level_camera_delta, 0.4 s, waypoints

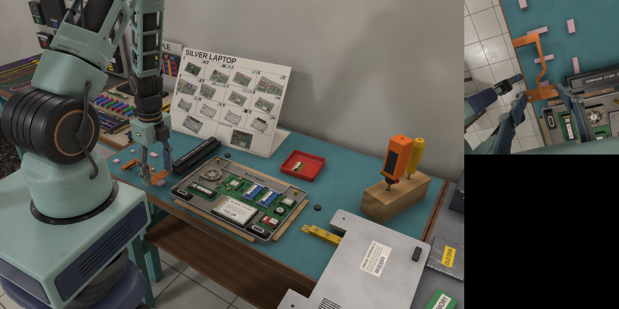R -227 655 871, -2 100 -1, 58 2 81, 73. Base. Camera 709, -1 56 83, 100 2 0

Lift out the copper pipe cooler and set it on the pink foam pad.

R500528499500500501491 B500500500
